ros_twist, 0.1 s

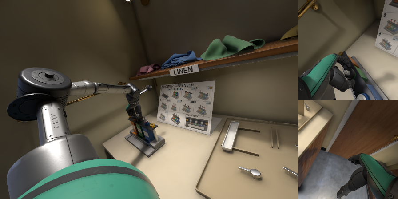R 448 -217 93, 0 0 -100, 100 1 0, 96, tips 15 -12 123, 21 106 124, 4 106 125, -13 107 122, -28 104 102. L 307 735 156, 2 -1 -100, 10 -99 1, 40, tips 15 -19 124, 24 -75 125, 7 -74 125, -10 -40 65, -21 -39 58. Base. Head 67 9. Camera 176 85 438, 32 91 -27, 88 -39 -27

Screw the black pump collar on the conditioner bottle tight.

right_twist: {linear: {x: 0.000, y: 0.000, z: 0.000}, angular: {x: 0.00, y: 0.00, z: 0.00}}
right_gripper: {position: 0.096}
right_thumb: {thumb_x: 0.000, thumb_y: 0.000, thumb_z: 0.000}
right_index: {index_x: 0.000, index_y: 0.000, index_z: 0.000}
right_middle: {middle_x: 0.000, middle_y: 0.000, middle_z: 0.000}
right_ring: {ring_x: 0.000, ring_y: 0.000, ring_z: 0.000}
right_little: {little_x: 0.000, little_y: 0.000, little_z: 0.000}
left_twist: {linear: {x: 0.005, y: 0.001, z: -0.003}, angular: {x: -0.04, y: 0.02, z: 1.99}}
left_gripper: {position: 0.041}
left_thumb: {thumb_x: 0.000, thumb_y: 0.000, thumb_z: 0.000}
left_index: {index_x: 0.000, index_y: 0.000, index_z: 0.000}
left_middle: {middle_x: 0.000, middle_y: 0.000, middle_z: 0.000}
left_ring: {ring_x: 0.000, ring_y: 0.000, ring_z: 0.000}
left_little: {little_x: 0.000, little_y: 0.000, little_z: 0.000}
cmd_vel: {linear: {x: 0.000, y: 0.000}, angular: {z: 0.00}}
head: {pan: 0.00, tilt: 0.00}
